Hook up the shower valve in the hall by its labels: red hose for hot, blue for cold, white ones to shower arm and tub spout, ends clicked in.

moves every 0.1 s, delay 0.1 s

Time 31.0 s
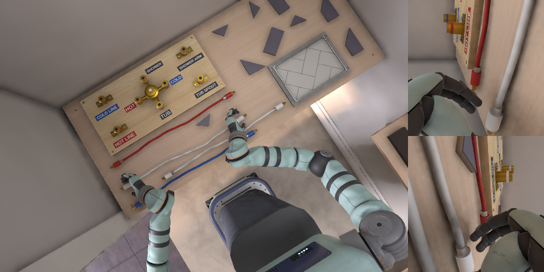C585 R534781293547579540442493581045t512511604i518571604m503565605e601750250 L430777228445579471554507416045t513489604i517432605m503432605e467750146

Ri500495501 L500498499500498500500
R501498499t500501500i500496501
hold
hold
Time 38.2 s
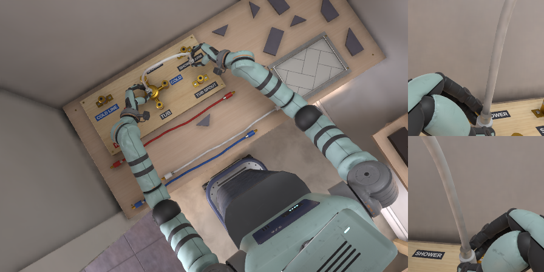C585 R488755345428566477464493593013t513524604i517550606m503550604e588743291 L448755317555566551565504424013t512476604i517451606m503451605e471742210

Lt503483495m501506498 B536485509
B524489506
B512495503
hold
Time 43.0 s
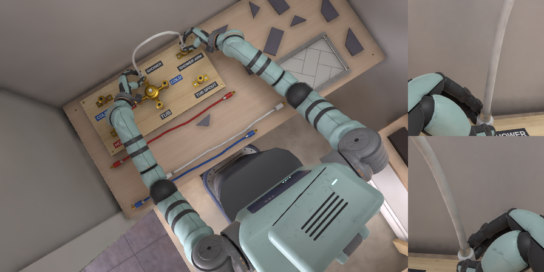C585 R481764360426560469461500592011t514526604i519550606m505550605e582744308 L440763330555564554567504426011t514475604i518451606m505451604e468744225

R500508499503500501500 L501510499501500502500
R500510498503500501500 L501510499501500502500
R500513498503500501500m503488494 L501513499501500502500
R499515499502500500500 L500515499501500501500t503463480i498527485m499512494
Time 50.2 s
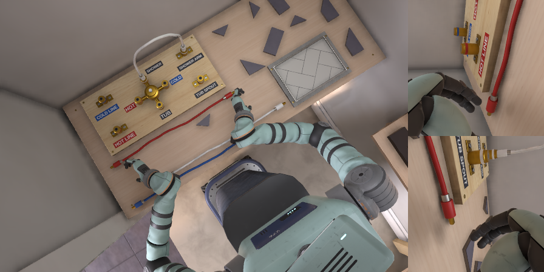C585 R540770302548579539444493583048t513509604i518570605m503570605e604755266 L437770234446579471555507417048t513491605i518430606m503430605e465751153

B453525495
B460521495
B469517496
B480511498
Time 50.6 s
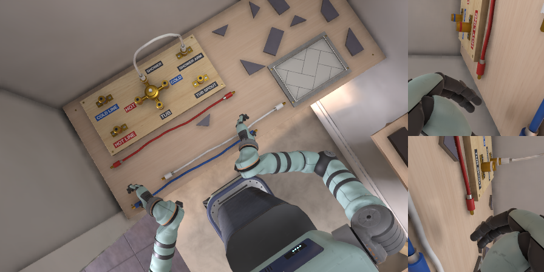C585 R543770283548579538446493584048t513509604i518570605m503570605e607755249 L440770216446579472554507416048t513491605i518430606m503430605e466751138

hold
hold
hold
hold
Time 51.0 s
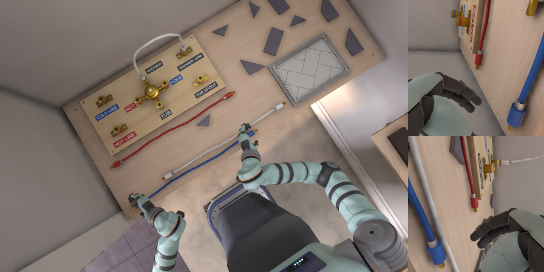C585 R544770277548579538446493584048t513509604i518570605m503570605e608755243 L441770211446579472554507416048t513491605i518430606m503430605e467751133

hold
hold
hold
hold
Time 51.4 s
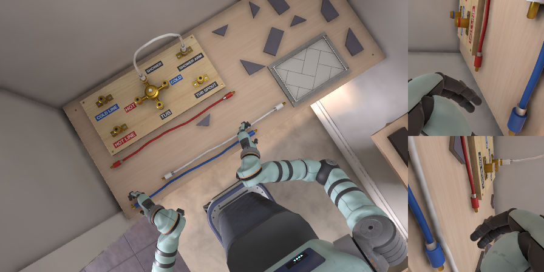C585 R544770278548579538446493584048t513509604i518570605m503570605e608755243 L441770211446579472554507416048t513491605i518430606m503430605e467751132

R501500502
hold
R501499499t500504500i499497500m500497500 L501499499t499497500i500502500m500503500
R501504498t500506500i499495500m500495500 L501504499t499494500i500505500m500505500
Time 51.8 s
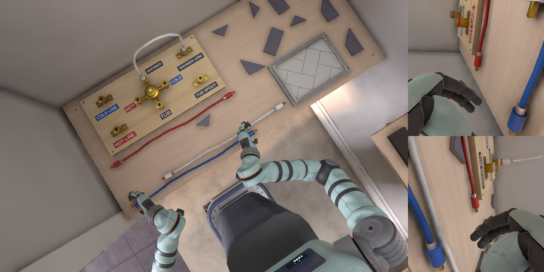C585 R544771278549579537446493584048t513509604i518570605m503570605e608755243 L440771212446579471554507416048t513491605i518430606m503430605e467751132

R501511499 L502510499m500505500
R501517500t500504500i500495500m500495500 L502517499i500505500m500505500
R501520500t500504500i500495500m500495500 L501520500500500501500t500496500i500505500m500506500
R500518500500500500500 L501518501t500496500i500506500
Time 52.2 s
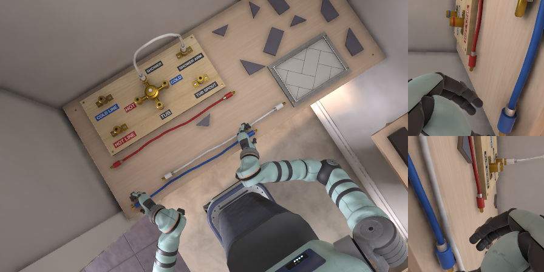C585 R544776278549579538446493584038t513514604i517565605m504565605e609755243 L441776211446579471554507416038t512486605i518435606m503435605e467751132

R500514500t500503500i500495500m500495500 L501514500t500496500i500506500m500506500
R501509499t500503500i500496500m500495500 L501508499t500496500i500506500m500506500
R502505499t500503500i501496500 L501503499t500496500i500506500m500506500
R502505499t500503500i501500500m500495500e501498503 L501501500t500495500i500506500m500506500
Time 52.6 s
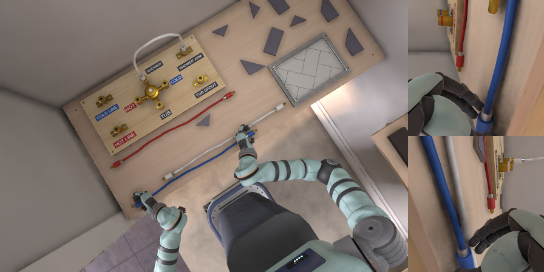C585 R544782278549579538446492584030t513518604i516561605m504559605e609755244 L441782212445578471554507416027t512482605i518442606m503442606e468752131

Rt500503500i502500500m500496500 Lt500495500i500507500m500506500
Rt500504500i502500500m500496500 Lt500495500i500508500m500506500
Ri502501500m500495500 Lt500495500i500509499m500506500
Rt499504500m500495500 Lt500499500i500510499m500501500
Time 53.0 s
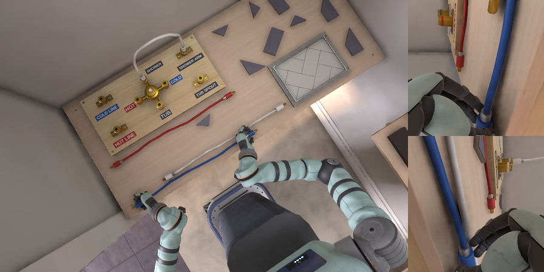C585 R544782278548579539446492584025t513521604i516562605m504554605e610754244 L441783212445578472554508416018t513477605i517445607m503449606e468752131

Rt499504500m500495500 Li501511499
Ri502502501m500495500 Lt500496499i501505498m501503498
Rt500501500m500501500 Lt501489497i500508497m501506498
Rt500497500i502503501m500505500 Lt502482495i499512495m500507498
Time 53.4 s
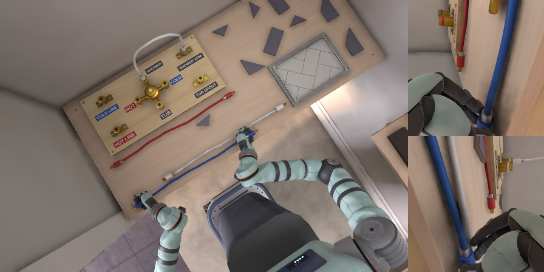C585 R544782278548579539446492584020t513524605i516563604m503550606e610754244 L441782212444578472554508416015t513477605i518449608m503450606e468752131

R502503501t500491500i502505501m500513500 Lt502480493i499514494m500507497
Rt500487500i502506501m500516500 Lt502481494
Rt500488500m500514500
Ri503507501
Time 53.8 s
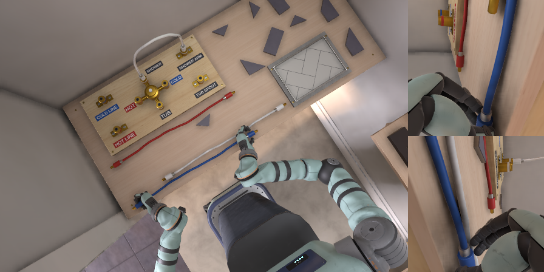C585 R544782278548579539446492584032t512517605i515563605m503561606e610754244 L441783212445578472554508416012t513475605i517450606m503451605e468752131

R501503501i504508501
Ri504509501
Ri505510501
Ri505511501
Ri505512501
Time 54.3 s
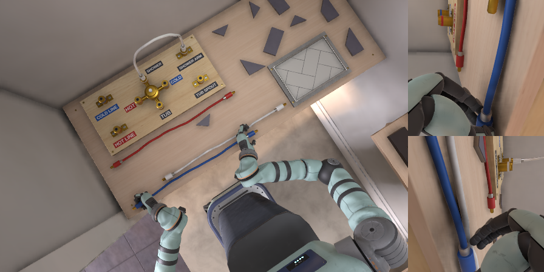C585 R544782278548579539446492584044t512510605i516564605m503569606e610754244 L441783211445578472554508416012t513475605i517450606m503451605e468752131

Ri505513501
R500503501i506514501
R500502502i506515500
R500500502i506515500
R500496502
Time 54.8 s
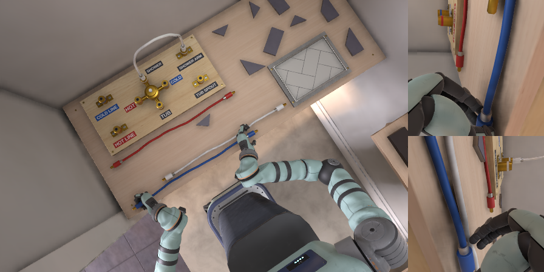C585 R544781278548579539446492584045t512510605i518566605m503569606e610754244 L441783211445578472554508416012t513475605i517450606m503451605e468752131

R500490501i504512500
R500482500i502506499
R501478500i497494500
R500481499i496490500
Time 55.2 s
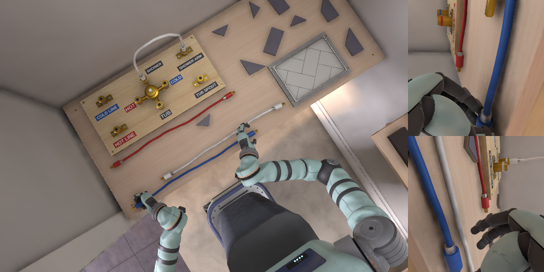C585 R544776278548579538446493584052t512510605i522580605m503569606e609755243 L441783212445578471554507416012t513476605i517451605m503451605e468752131

R500487499i496490500
R501493500
hold
hold
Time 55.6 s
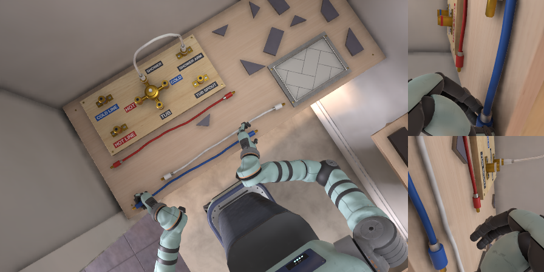C585 R544772278549579538446493584047t512509605i518569605m503569606e608755243 L441783212445578471554507416012t513476605i517451606m503451605e468752131

R500503499501501500500t500502500i500497500m500497499e499499502
R500507499501502500500t500504500i500495500m500494499e499499501
R501511499500503500500t500504500i500495500e499501499
R501515498500503500500t500504500i500495500m500495500e499501498
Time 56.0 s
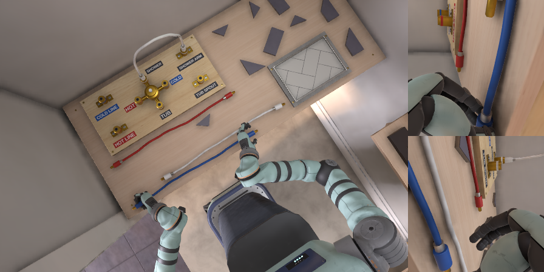C585 R544774278550579537448493585041t512512605i518566605m503565605e608755243 L441783212445578471554507416012t513476605i517451606m503451605e468752131

R500517499t500504500i500495500m500496500
R500516499t500504500i500495500m500496500
R501512499t500504500i500496500m500496500 Lt501481494i500511496m501505498
R501506500t500504500i500496500m500496500
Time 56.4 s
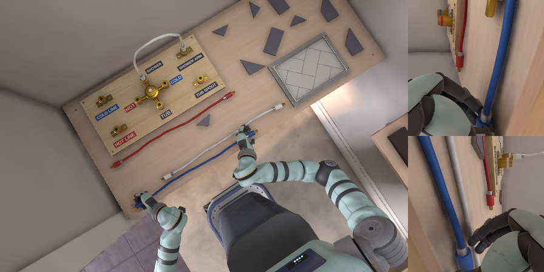C585 R544782278551578536450493586032t513516605i518560605m503560605e608755242 L441783212445578471554507416012t513476605i517451606m503451605e468752131

R500502500t500505500i500496500m500496500
Rt501505500i500496500m500496500
Rt501505500i500495500m500496500
Rt501505500i500495500m500496500
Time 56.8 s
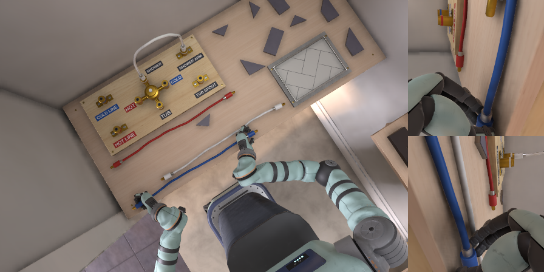C585 R544783278550578536450492586024t512520605i517558605m503555605e608755242 L441783212445578472554508416012t513476605i517450606m504451605e468752131

Rt500505500i500494500m500496500
Rt500505500i500493500m500496501
Rt500505500i501492499m500498500 L501500500500500499500
R500497499498500502500t500500499i501491499m500501500 L502496502502499497500
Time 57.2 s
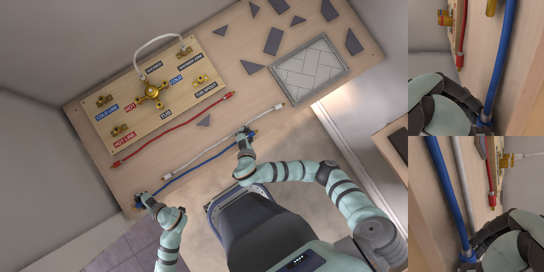C585 R544783278550578537450492586017t513524605i517556607m503552606e608755243 L441783212445578472554507416012t513476605i517450606m504451605e468752131

R498492499497501505500i501490499 L503491505504498496500
R494484501495501509500t500506498i500496499m500497499 L503484509508497493500t501483495i500510497m500505499e498499505
R490479501494501513500t502514497i499495498m500495499 L503479513511497491500t501486496i500508497m500504499
R488478502493501515500i499497498e497496505 L502478517512496490500
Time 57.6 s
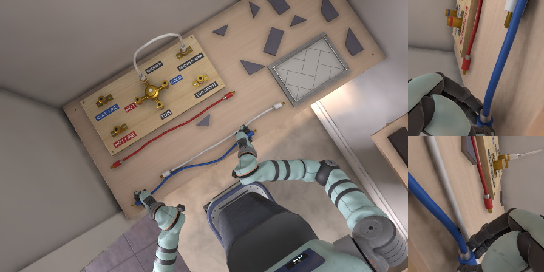C585 R541778278542585531451492587015t512523604i518550606m503552605e608756242 L442778215453585477558510419013t512475605i518450606m504450606e468752132

R487478504493501515500t503514497i499495498e496494507 L500478520513496489500i499509497m500505498
R485479506493502515500t502513496i499492497m500495498e494494507 L498479524513496489500t502484495i499510497m500506498
R484479508493502515500t502514496i499490497 L498479527513496489500t502483494i499511496
R483480509493501515500t502516495i500489496m501493497 L497479529513496489500t502481493i499513495m500507497
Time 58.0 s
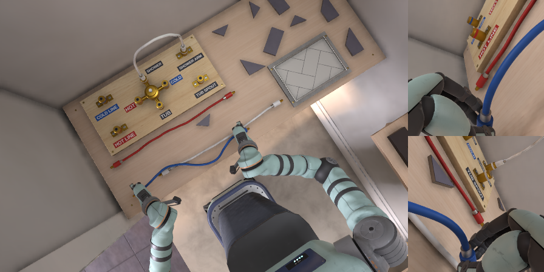C585 R534770280522596520455491589014t513526605i517552606m503552606e606754245 L441770226469595492565515425013t513475605i518450606m504451606e468752138

R481480509493501516500t502517494i500488496 L496479531513496489500
R480480510493502516500t502518494 L496480533513496489500t502481494
R480481511493502515500m500493497 L495481533513496489500i498512496
R480482512494501515500 L494482534513496490500
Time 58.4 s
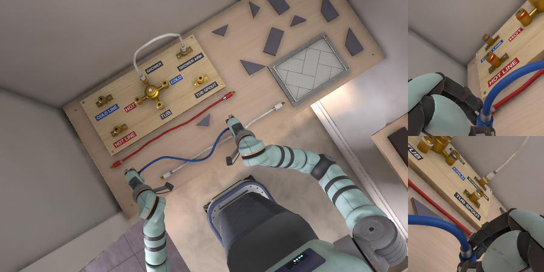C585 R524762284499600508460492591013t513526605i519551606m504551606e602751248 L440762241486598510572517433012t513475605i519450606m503451606e468750150

R480483512494501516500 L494483535513496490500
R480485512493502516500 L494485535513496489500
R480487511493501516500e495492508 L494486535513496489500e498487523
R481489511493501516500e496493507 L494488533513496490500e498487521
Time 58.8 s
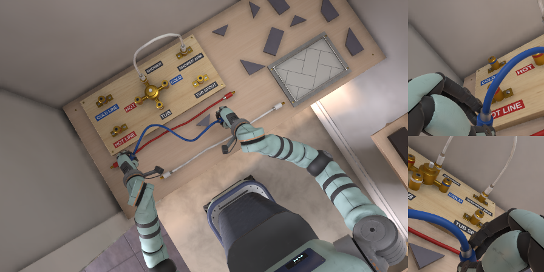C585 R514755289476597498463493593013t513526605i519551606m503551605e598748251 L437755257501596528579516441012t513475605i518449606m503451606e468746161

R481490511493502515500e495495504 L494490532513495490500
R482492510493502515500 L495493531514495489500
R483495509494501516500 L495495529514496489500
R484498509494501516500 L496498527513496490500
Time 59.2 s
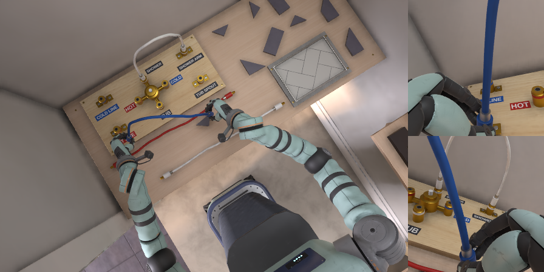C585 R504752294454588488467496594013t513526605i518551606m503551605e596745253 L434752273515587548586513450012t514475605i518449606m503451606e468740171

R485501508493502516500 L496500524513495490500
R487503506493502515500 L497503521513496490500
R490505504494501514500 L498506517512496491500
R493504502496501511500 L500505511509497493500
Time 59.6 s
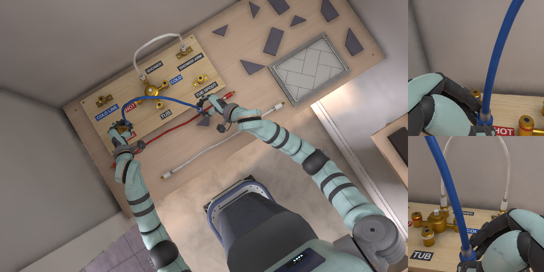C585 R497753297435573480469499595013t513526605i518551606m503551605e595746251 L433752284524573564590508457012t514475605i518449606m503451606e470737177

R497503501497501507500 L500503505506498495500
R499501500 L500501502
R500499499500500501500 L501499500501499500500
hold
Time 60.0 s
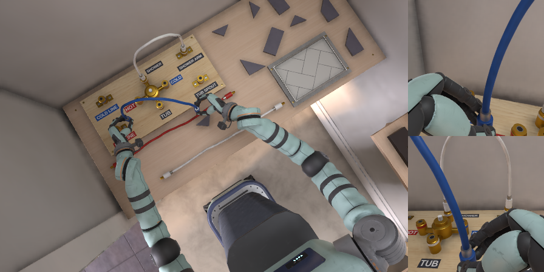C585 R495754298429567478470500595013t513526605i518551606m503551605e595748250 L432754287527566570592505460012t514475605i518449606m503451606e472737179

hold
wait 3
R500498498 Lt500482494i499513495
hold
hold
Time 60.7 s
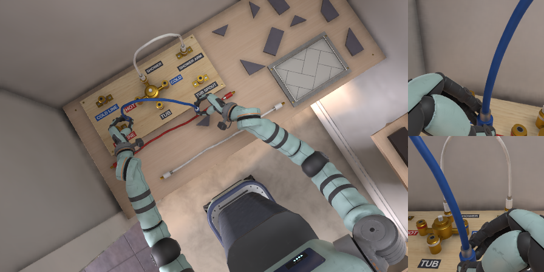C585 R495754298429566478470500595013t513526605i518551606m503551605e595748249 L432754287526566570592506461012t513475605i518449606m503451606e472737179

R501498499
hold
hold
B503500501
B513498504
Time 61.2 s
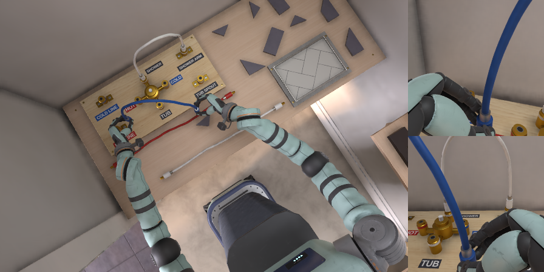C585 R495754298429566478470500595013t513526605i518551606m503551605e595748249 L432754287526566570592506461012t513475605i517450606m503451606e472737179

B526495509
B537494513
B546493516
B551492518
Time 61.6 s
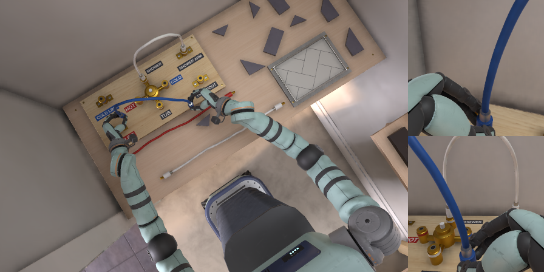C585 R487753304429566476468499595013t513526605i518551606m503551605e588747260 L425753292524566571593506463012t513475605i517450606m503451606e467736186

B551491518
B547492516
B539494513
B528496510
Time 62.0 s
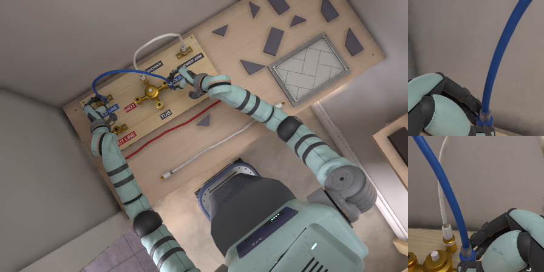C585 R469755322431567472463500593013t513526605i518551606m503551605e573748281 L408755307521566572595505468012t513475605i517450606m503451606e456737201

Rt503518494m501492496 B515497506
hold
hold
hold
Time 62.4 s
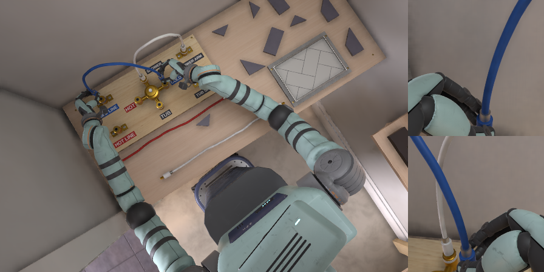C585 R463754326431566471461500592013t514526605i518551606m504550605e568748288 L402754310519566573595506470012t513475605i517450606m503451606e452737205

hold
hold
hold
Rt501518494m500494497
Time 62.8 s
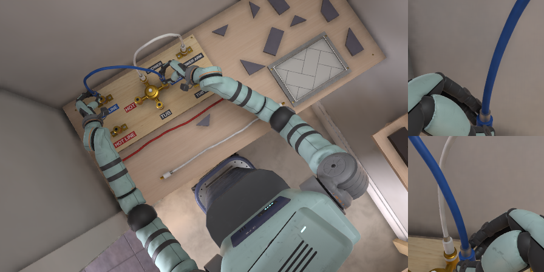C585 R463754326431566471461500592013t514526605i518551606m504550605e568748288 L402754309519566573595506470012t513475605i517450606m503451606e452737206

hold
hold
hold
hold
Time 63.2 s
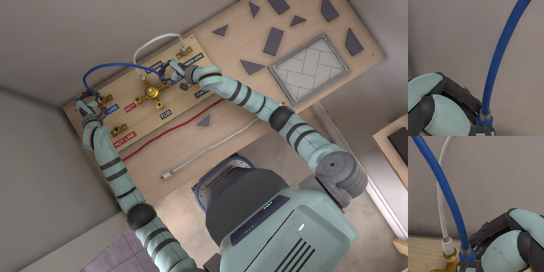C585 R463754326431566471461500592013t514526605i518551606m504550605e568748288 L402754309519566573595506470012t513475605i517450606m503451606e452737206

hold
R501502500500500501500 L501502499
R502505499500500503500 L501505498499500501500
R502509499501500504500 L500509497498500501500
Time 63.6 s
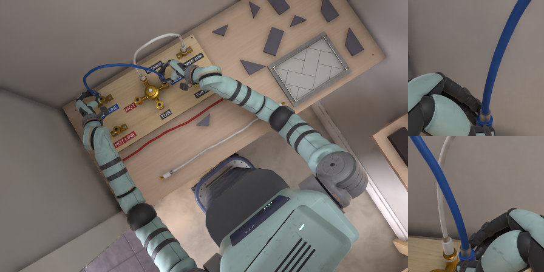C585 R463755326431566471461500592013t514526605i518551606m504550605e568748288 L402755310519566573595506470012t513475605i517450606m503451606e452737206

R502513500501500505500 L500512497498500501500
R501512500 L501511498
R501509499 L501509498
R501507499500500501500 L500506498
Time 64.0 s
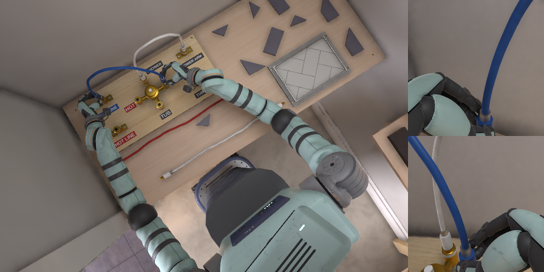C585 R463760326427562471461497592013t514526605i518551606m504550605e570750286 L402760309518568571595506470012t513475605i517450606m503451606e453738206

R501506499 L500505499
R501504499t500518494i498488496m500494498 L501504499
R501503499 L501502499
L501502499
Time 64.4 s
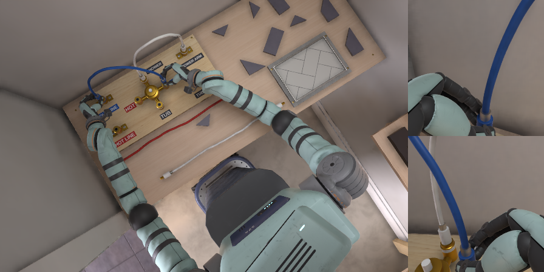C585 R464763326426561471461496592013t515526605i518552606m504550604e571751285 L402763309518568571595506470012t513475605i517450606m503451605e453738206

hold
hold
hold
Rt498517494
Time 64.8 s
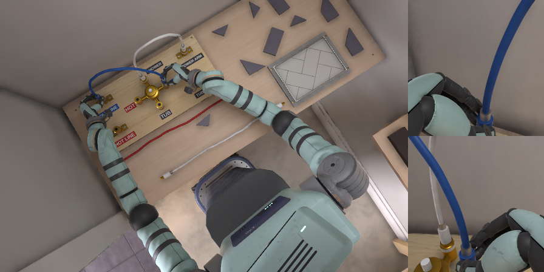C585 R464763326426561471461496592013t515526605i517552606m504550605e571751285 L402763309518568571595507470012t513475605i517450606m503451605e453738206

hold
Rt499522492i500485494m500493497 Lt500478492i500515494m501508497
Rt501532485i500477490m500489495 Lt502467484i499523489m501512494
R500502498t502538479i499474486m501487493 Lt504462479i498527486m501514493
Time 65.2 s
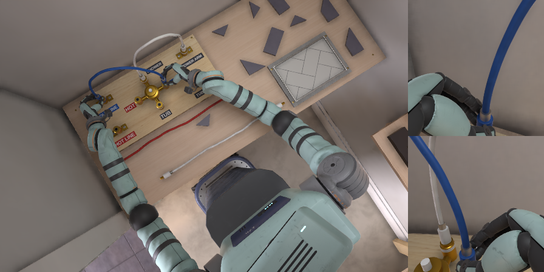C585 R464763326426561471461496592012t514526605i517552606m504550605e571751285 L402763309518568571595507470012t513475605i518450606m503451605e453738206

Rm501486493 L501502499t504461479
R500503498 Lm500515493
R499503498m500486494 L500503500
R499505499501500500500 L500505500
